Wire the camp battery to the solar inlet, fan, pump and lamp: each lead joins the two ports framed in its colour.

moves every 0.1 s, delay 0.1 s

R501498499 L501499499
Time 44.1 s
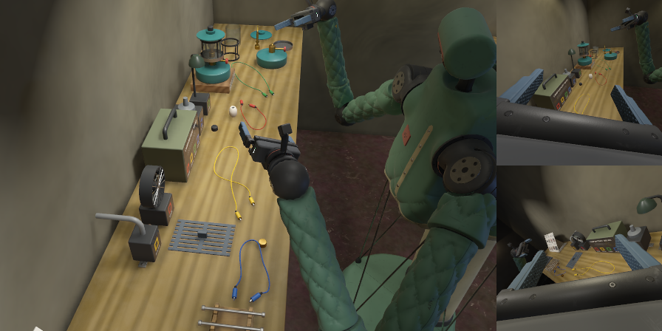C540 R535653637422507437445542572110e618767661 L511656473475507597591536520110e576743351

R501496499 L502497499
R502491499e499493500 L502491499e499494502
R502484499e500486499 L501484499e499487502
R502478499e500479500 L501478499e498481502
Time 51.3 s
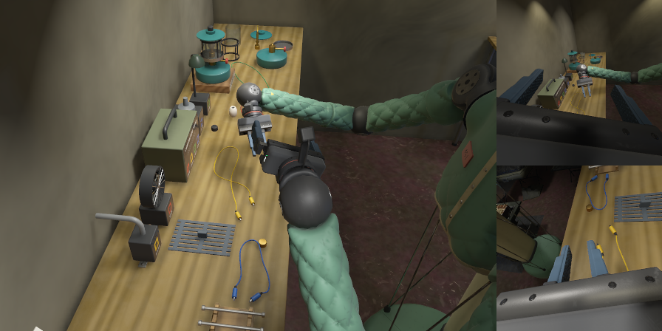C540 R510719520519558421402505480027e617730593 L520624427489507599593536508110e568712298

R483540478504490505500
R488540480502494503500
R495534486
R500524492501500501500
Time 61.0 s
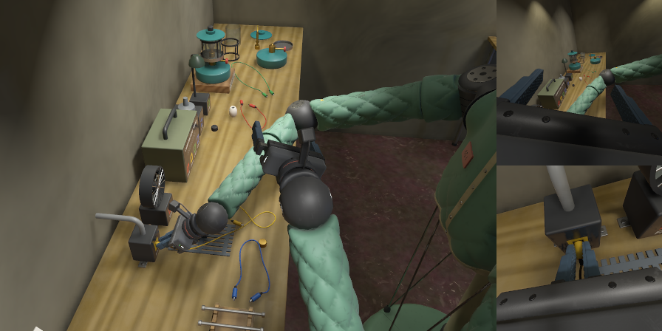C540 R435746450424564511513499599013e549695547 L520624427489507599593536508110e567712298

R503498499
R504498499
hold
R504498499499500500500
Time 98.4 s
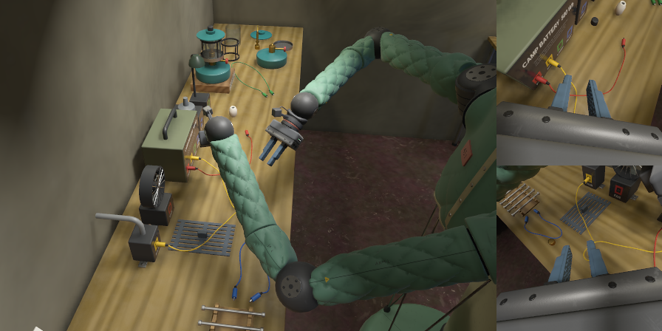C540 R517710503445562444428500570026e628665629 L472717538486572568598500521025e535712392

R538489471501484500500
R538491470500486500500e495497499
R530493475500491499500e493499498
R522494481e494502498
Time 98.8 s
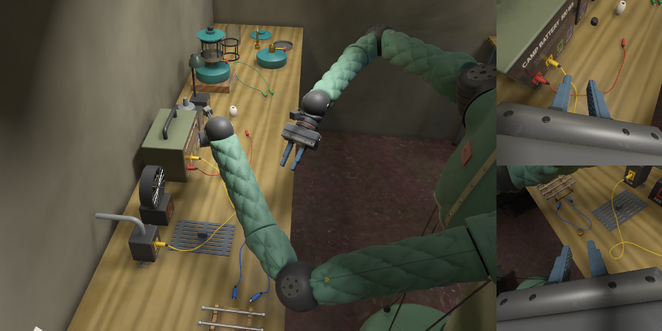C540 R533706491460562433414499551026e628662629 L472717538486572568598500521025e535712392

R512497490e497501499
hold
hold
R501499498
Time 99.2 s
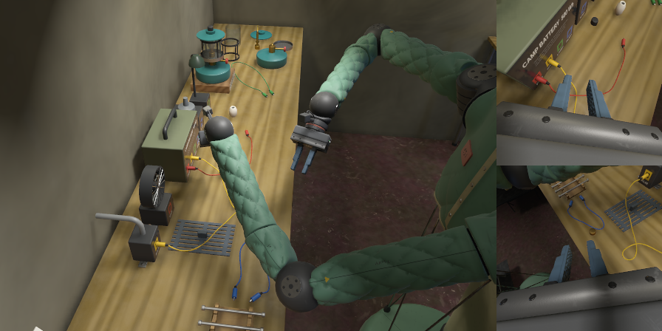C540 R539704486463563432412500548026e627662629 L472717538486572568598500521025e535712392

hold
B500498500
B500495500
B500492500
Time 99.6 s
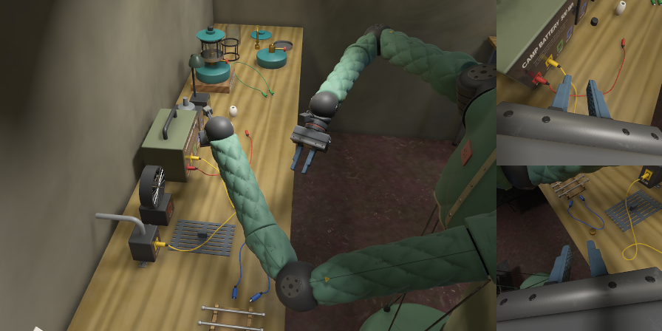C540 R539704487463563432412500548026e627662629 L472717538486572568598500521025e535712392

B500488500
B500484500
B500481500
B500477500
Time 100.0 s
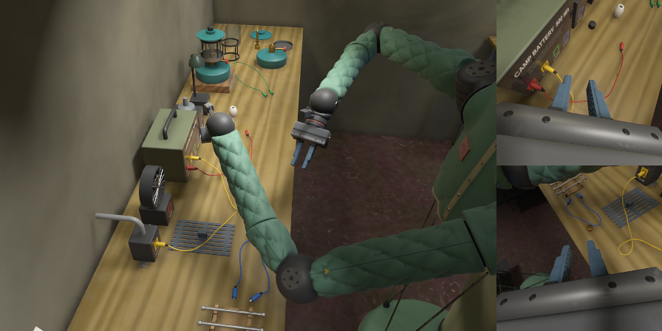C540 R540704493463563432412500548026e628662634 L473717544486572568598500521025e535712397

B500473500
B500470500
B500467500
B500465500
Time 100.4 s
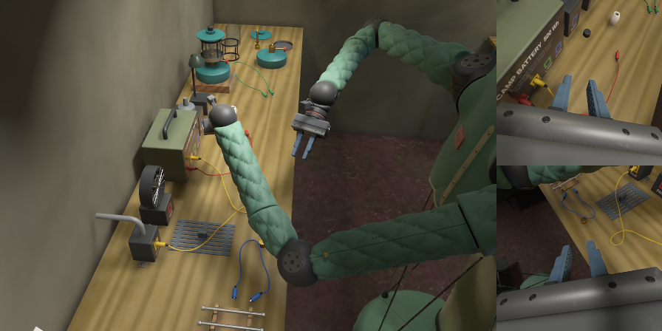C540 R541704505463563432412500548026e629662646 L474717556486572568598500521025e537712409

B500462500
B500460500
B500457500
B500454500
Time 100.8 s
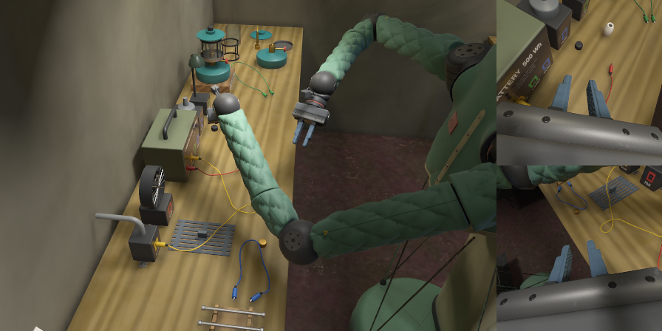C540 R543704522463563432412500548026e631662662 L476717573486572568598500521025e539712425

B500453500
B500452500
B500449500
B500449500
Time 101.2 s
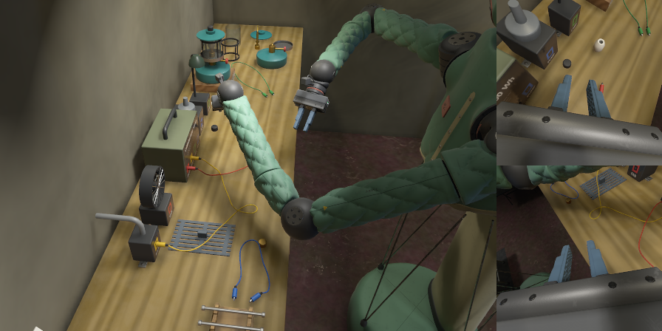C540 R545704543463563432412500548026e633662683 L478717594486572568598500521025e541712446

B500448500
B500448500
B500448500
B500448500
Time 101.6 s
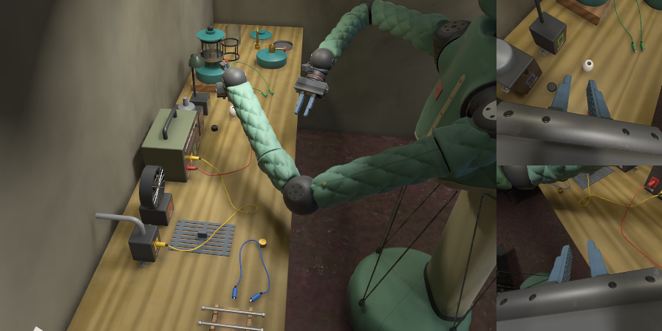C540 R548704566463563431412500548026e636662706 L481717617486572568598500521025e544712468

B500447500
B500449500
B500448500
B500450500
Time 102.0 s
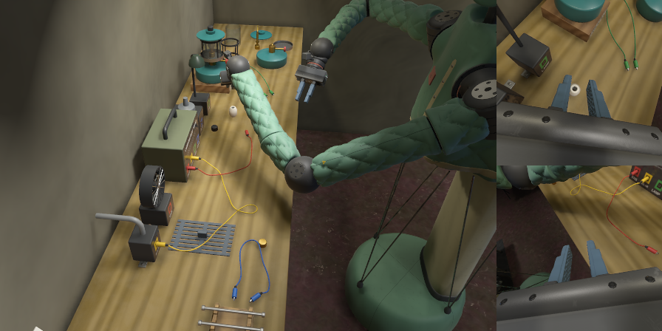C540 R551704589463563432412500548026e638662729 L484717640485572568598500521025e547712491

B500450500
B500452500
B500453501
B500456500
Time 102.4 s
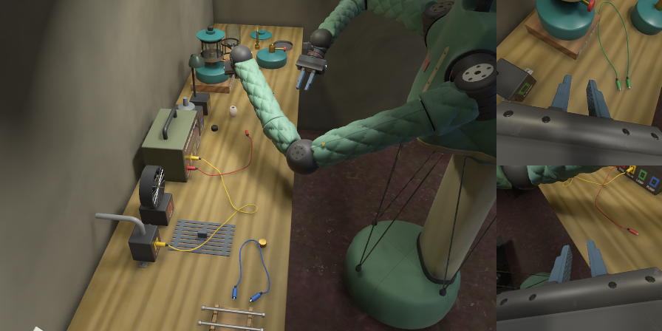C540 R553704610463563432412500548026e641662750 L486717661485572568598500521025e549712513

B500459500
B500460500
B500462500
B500466500
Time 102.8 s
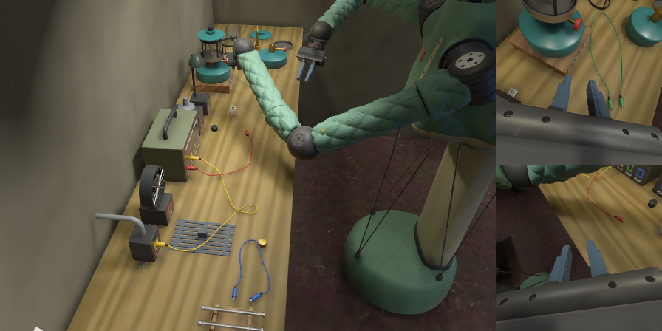C540 R555704628463563432412500548026e643662769 L488717679485572568598500521025e551712531

B500469500
B500472500
B500475500
B500479500
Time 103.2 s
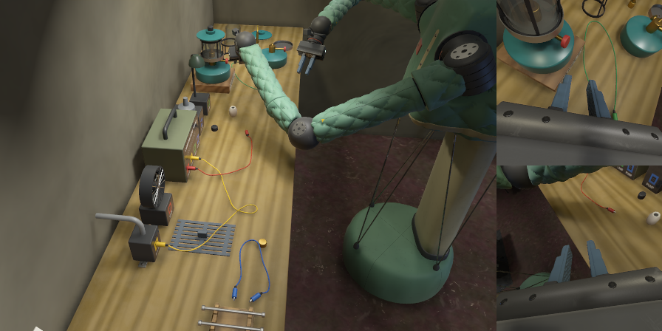C540 R557704641463563431412500548026e644662783 L490717692485572568598500521025e553712545

B500482500
B500486501
B500490500
B500493500
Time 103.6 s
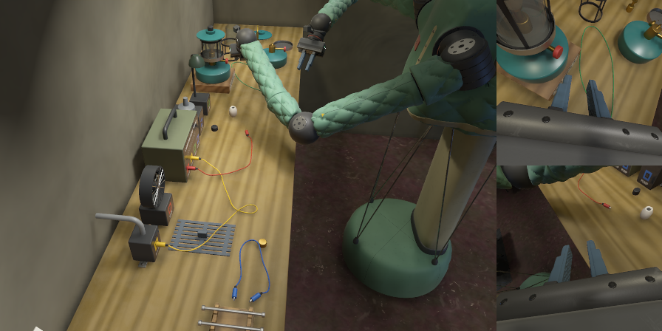C540 R557704648463563431412500548026e645662790 L490717700485572568598500521025e554712553

hold
hold
hold
L502500488
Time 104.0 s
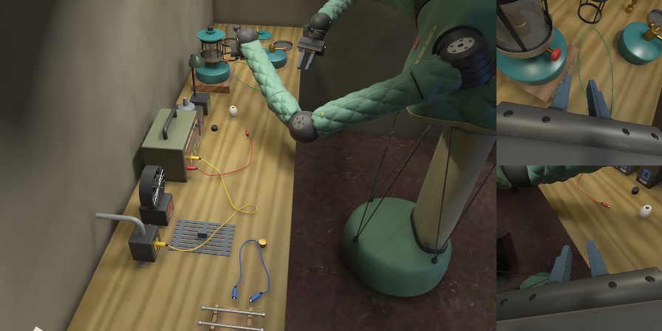C540 R558704649463563432412500548026e645662792 L490717701485572568598500521025e554712555

L504502476
L504504463501500500500
L505504456
L505506450502501501500
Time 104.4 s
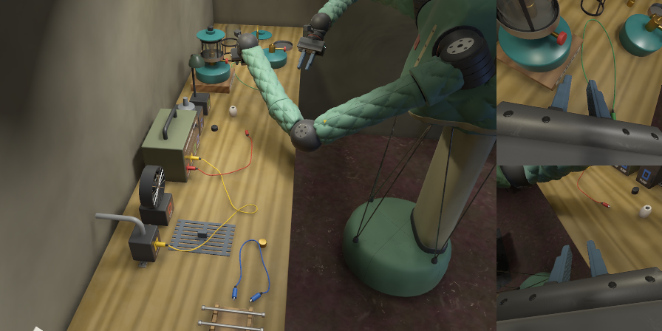C540 R558704649463563431412500548026e645662792 L492718689485571568598500522025e555715546

L506506449503501501500
L506506450e514515461
L506506451502501500500
L506506451502501500500
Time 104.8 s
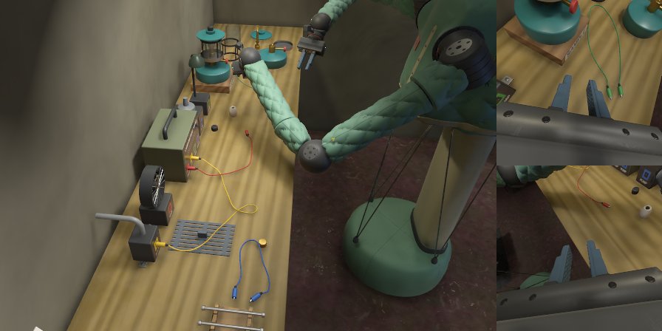C540 R558704649463563432412500548026e646662792 L494722667485569571598500521025e560721525

L505506450502501500500
L505507450503501500500
L506507450
L506506450502501501500
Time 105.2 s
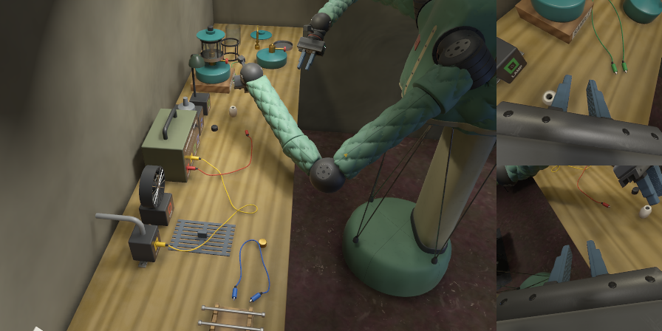C540 R558704649463563431412500548026e646662792 L496725645486566573598500520025e568724505

L506506451503501501500
L505506451
L505506449502500500500
L506507449502501500500
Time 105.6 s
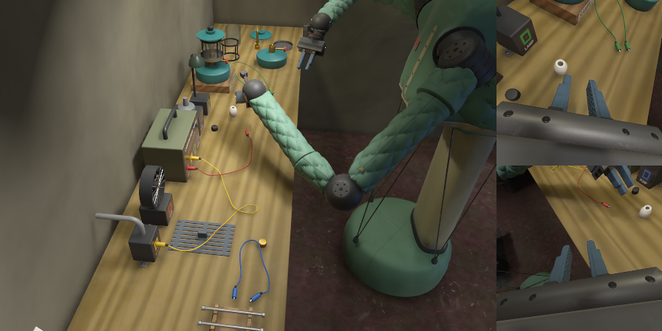C540 R558704649463563431412500548026e646662792 L498728623485564576598500519025e578725486

L506509451502501500500
L504517460502501500500
L503525470
L502526485e514511497
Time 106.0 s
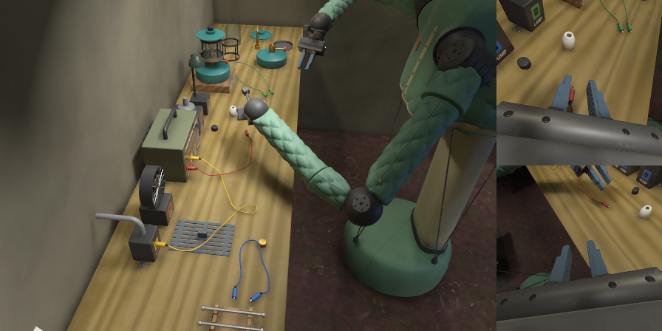C540 R558704649463563432412500548026e646662792 L501735604486562578598500518025e590724470

L500521497
L500511502
hold
hold
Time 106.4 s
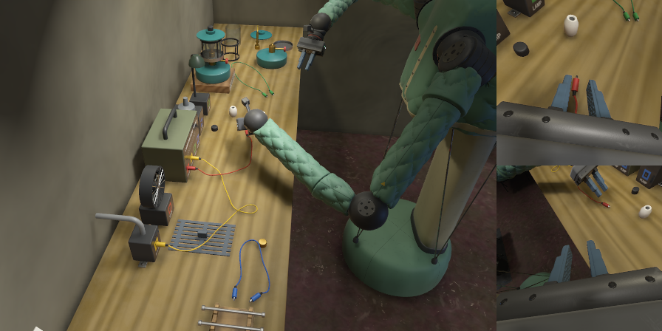C540 R557705649463563431412500548026e646662792 L500743602486562578598500518025e594728469

L501498499
hold
hold
L501499500
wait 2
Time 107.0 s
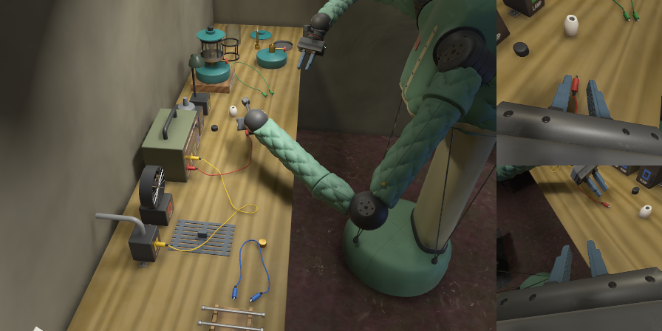C540 R558704649463563431412500548026e646662792 L501743602486562578598500518025e594728469

hold
L500507504501499501500
L499517509
L499522510
L498522508
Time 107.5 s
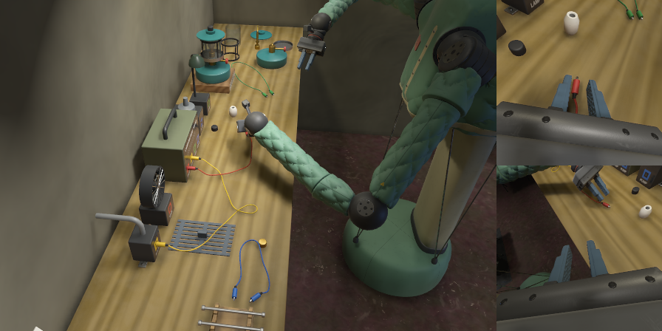C540 R558704649463563432412500548026e646662792 L500748605485561578598500518025e595730471

L500517504500499500500
L501512501
L501505499
hold
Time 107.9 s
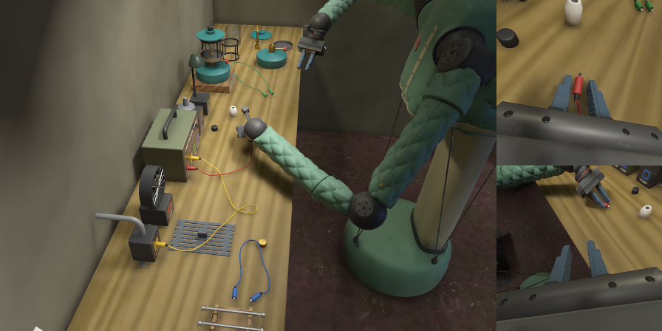C540 R558704649463563432412500548026e646662792 L500755607485561578598500519025e596733473

hold
L501498499500500500474
hold
hold
hold
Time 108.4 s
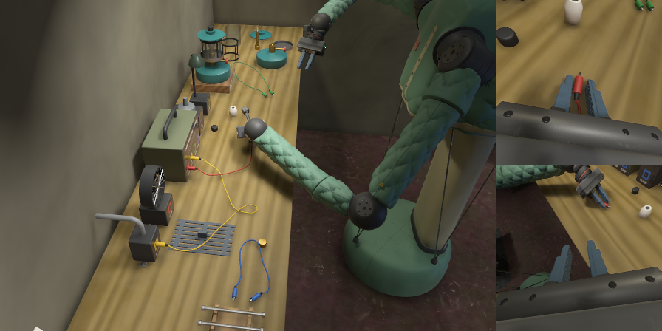C540 R558704649463563431412500548026e646662792 L500755607485561578598500519013e596733473

hold
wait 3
R494503505500498500500 L500487499
R486507512500496500500 L500473498
R481511516500491500500 L498463494500499500500
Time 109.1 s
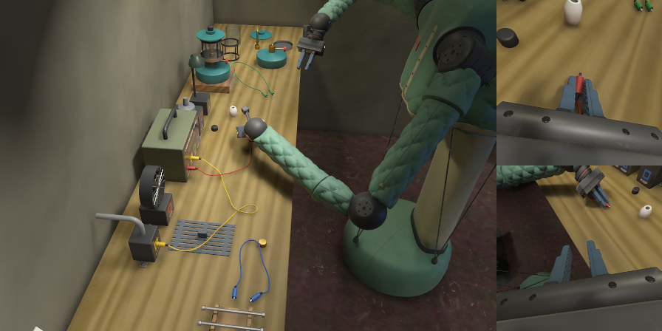C540 R556705650464563431411500547026e646662793 L500753607485561578598500519012e595732473

R480513517500486501500 L496460486500497500500
R481512517499484501500 L491465472500493500500
R482511517499483500500 L486473460501489500500
R482509516499483500500 L483480453501486500500
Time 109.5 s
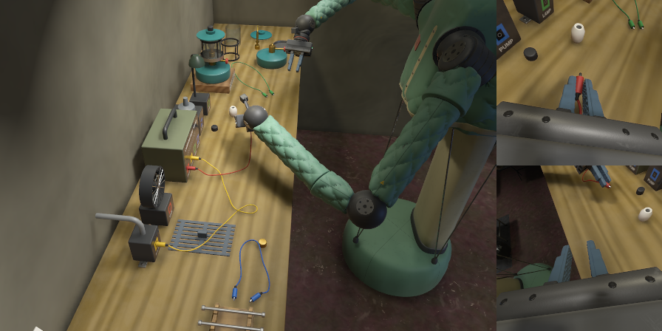C540 R548711658477562425404500529026e645664792 L497738600480561576597500525012e594726467

R482510516499483501500 L481484449500484500500
R482511517499483501500 L481486449500483500500
R483512518499483500500 L481486449500483501500
R483511518499483500500 L481489449500483501500
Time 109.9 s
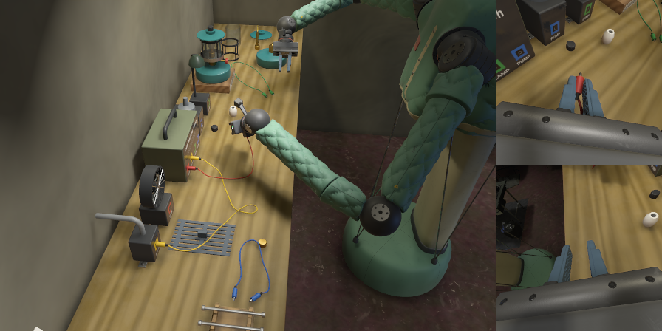C540 R539716666497560420400500504026e639669789 L489730579463561570588500547012e600720455

R482511518499483500500e470511485 L481490447500483500500
R482511518499483500500 L480492446500483500500
R483511518500483500500 L481496448500483500500
R482511519500483500500 L481498447500483500500
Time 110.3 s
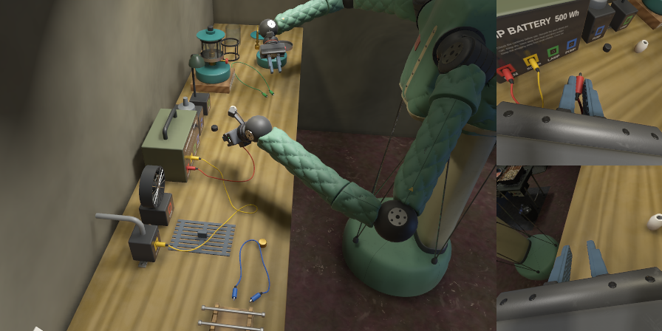C540 R531722674518559421402500478026e628674784 L480727556447561559574500568012e607714446

R481511519499483500500 L481500446500483500500
R481512520499484500500 L481503446500483501500
R481512520500485500500 L481506447499483501500
R483510518501490500500 L482508448499483500500
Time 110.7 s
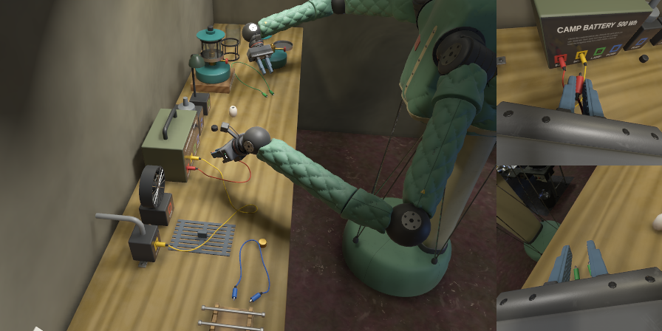C540 R522727683538557427411500454026e616678776 L471727532433561543554500584012e613712441

R487507513501495500500 L483509449500483500500
R494504508 L483510448500483500500
L483511449500484500500
L483513450499485500500
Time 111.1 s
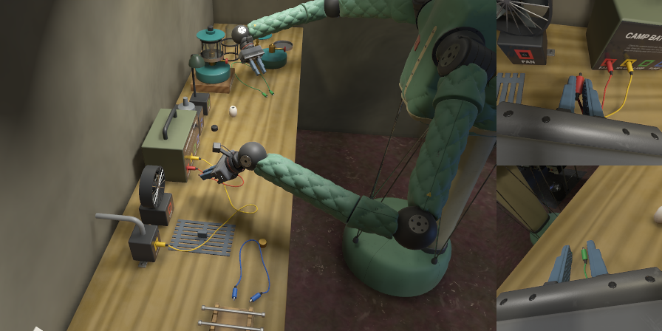C540 R516731689545557432417500445026e609679771 L462732509425561525531500595012e617713439

L482513454499488501500
L478516465500492500500
L474520477500496500500
L476518492
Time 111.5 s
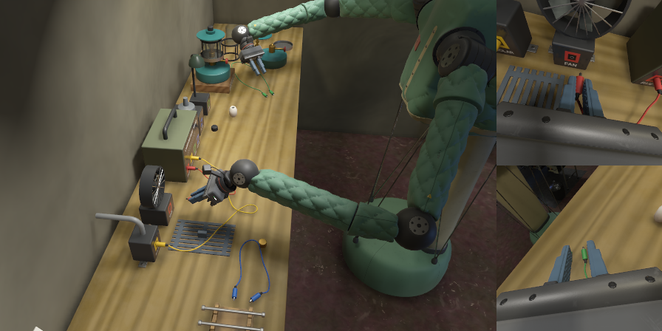C540 R516731689545558432417500445026e609679771 L454739489422561511514500599012e617716442

L483513500
L491506503
L499500501
hold
